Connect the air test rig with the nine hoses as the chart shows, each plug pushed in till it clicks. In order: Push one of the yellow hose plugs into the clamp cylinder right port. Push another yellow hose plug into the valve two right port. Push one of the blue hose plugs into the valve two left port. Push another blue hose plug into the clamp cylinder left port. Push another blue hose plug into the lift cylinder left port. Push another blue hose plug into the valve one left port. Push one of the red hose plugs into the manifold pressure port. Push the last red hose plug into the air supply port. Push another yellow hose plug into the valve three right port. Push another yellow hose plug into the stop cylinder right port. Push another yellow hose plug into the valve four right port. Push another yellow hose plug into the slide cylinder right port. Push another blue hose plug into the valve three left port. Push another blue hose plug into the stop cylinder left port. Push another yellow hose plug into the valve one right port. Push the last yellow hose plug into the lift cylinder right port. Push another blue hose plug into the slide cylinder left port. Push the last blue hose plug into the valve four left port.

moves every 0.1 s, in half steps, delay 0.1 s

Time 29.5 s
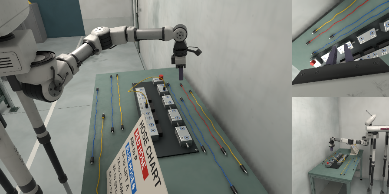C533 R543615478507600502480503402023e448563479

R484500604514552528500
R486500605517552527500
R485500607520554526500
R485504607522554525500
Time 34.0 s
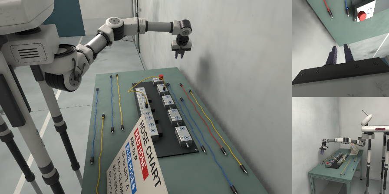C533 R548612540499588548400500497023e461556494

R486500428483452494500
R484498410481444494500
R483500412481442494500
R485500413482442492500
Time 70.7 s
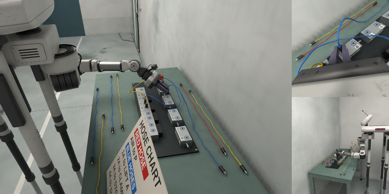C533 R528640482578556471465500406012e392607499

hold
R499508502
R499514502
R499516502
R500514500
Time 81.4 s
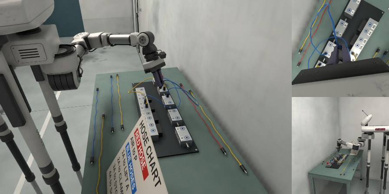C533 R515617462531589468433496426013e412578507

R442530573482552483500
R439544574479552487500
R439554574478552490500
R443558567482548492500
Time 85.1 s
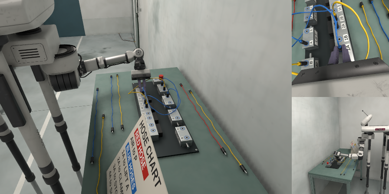C533 R493645489511571430401499483012e401610501

R500494500498500499500
hold
hold
hold
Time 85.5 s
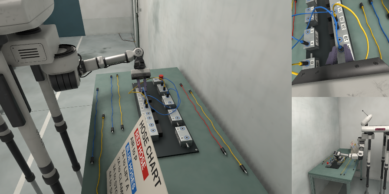C533 R493644489512571430401500483022e401610501

R499490510
R497470528502500501500
R504444537510500501500
R520422534524500504500
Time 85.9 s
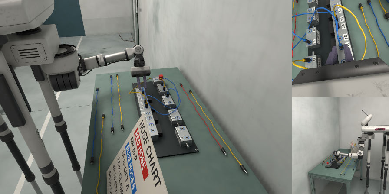C533 R492640493512571431401500483022e401608501

R535410529534500505500
R545412530538502506500
R556426534542502506500
R569446540544500506500
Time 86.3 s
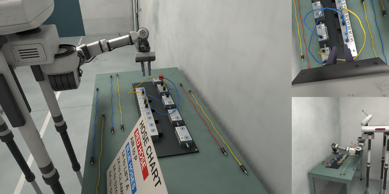C533 R500621500508587451401500484022e409591506

R583468549546500507500
R595488555547502505500
R603500558549502506500
R607502559551502506500
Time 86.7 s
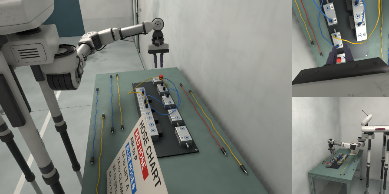C533 R519615511502598483401500485022e427575507

R604504560551500506500
R602510560551500505500
R592526554549502504500
R577546547547502505500
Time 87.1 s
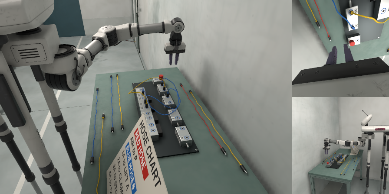C533 R541616523497598519401500486022e451566501

R560570541545502505500
R546592532543502504500
R532602524537502504500
R522600516527500503500
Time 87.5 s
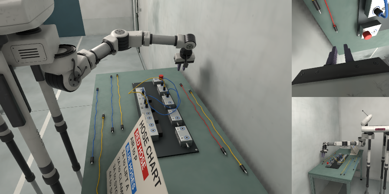C533 R553631531494587549401500487022e466570494

R509576510515500501500
R503540505
hold
R498502499
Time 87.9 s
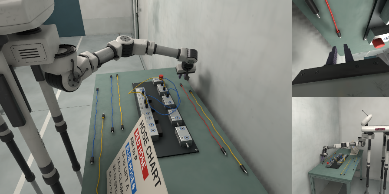C533 R555644533493582557401500487022e471577492

hold
R498516499500498500500
R498542499500494500500
R499560497500494500500
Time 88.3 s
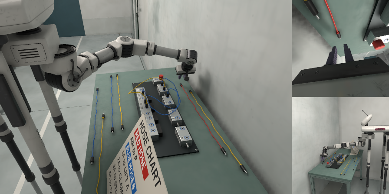C533 R554646533492582557401500486022e471578492

R501558498500496500500
R498544499
R500530500
R500518500
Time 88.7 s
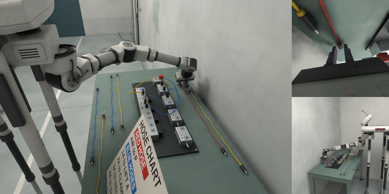C533 R554657533491582556401500484022e473584490

R500508500
hold
R500504500500500500478
hold
hold
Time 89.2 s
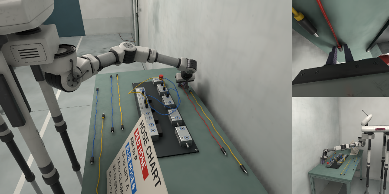C533 R554658533491582557401500484022e474585490

hold
hold
hold
hold
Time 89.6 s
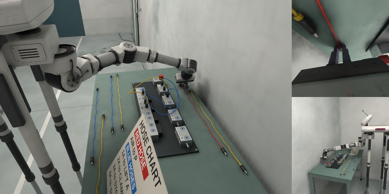C533 R554658533490582557401500484012e474585490

hold
R500470494496500499500
R496434486490500499500
R487402483478500497500
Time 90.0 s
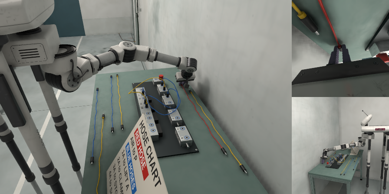C533 R554654532491583555401500484012e473584490

R477388482466500495500
R473382485458498494500e452454524
R470382483456500494500
R461394478456500494500
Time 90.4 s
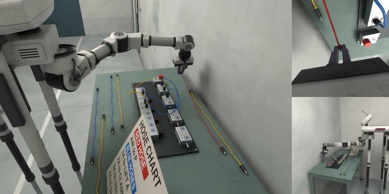C533 R550631528495594533401500483012e465573495

R449408475453500495500
R432430469451500494500
R415450465449500494500
R398472459446500492500
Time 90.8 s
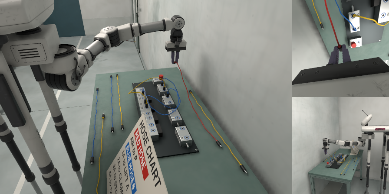C533 R538613522500600500401500483013e453567500

R386486455444500492500
R380494455444500492500e378538524
R380500455446502492500e379538514
R390514457446502492500
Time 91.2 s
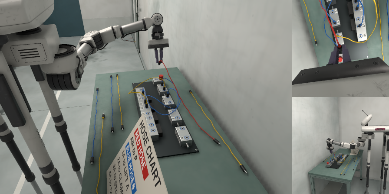C533 R514610512507592462402501483013e429574507

R405532462447500495500
R425562471449500495500e432564494
R444586477454502493500
R460594482460500493500
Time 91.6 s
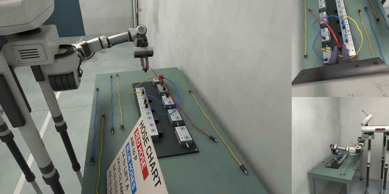C533 R496620505512572431401500483013e409587507

R471592486468500495500
R484580492480500497500
R494560498
R500532500
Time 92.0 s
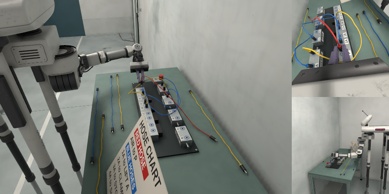C533 R490638502514556418401500483013e405604504

R500510500
hold
hold
R499508502
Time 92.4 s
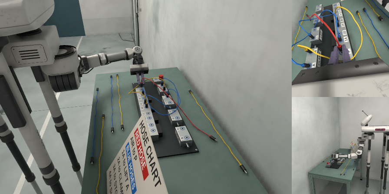C533 R490640502514556418401500483013e405606503

R499514502
R499516502
R499514502
R500514500
